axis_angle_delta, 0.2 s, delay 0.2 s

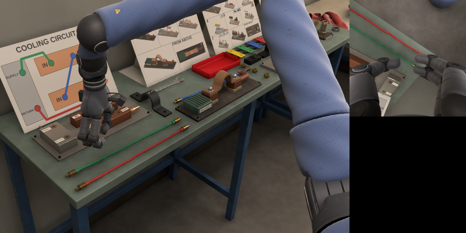R 652 -569 138, -2 -2 -100, 16 99 -2, 30, tips 0 -28 158, 15 24 160, -15 24 160. Base. Camera 362 337 856, 7 -83 -56, -99 -11 5

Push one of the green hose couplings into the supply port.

position: 0.8 0.1 -0.2; rotation: 0.12 -0.12 0.99 6.3; gripper: 2.7; thumb: 0.0 0.2 0.0; index: 0.0 0.0 0.0; middle: 0.0 0.0 0.0
base: 0.0 0.0 0.0
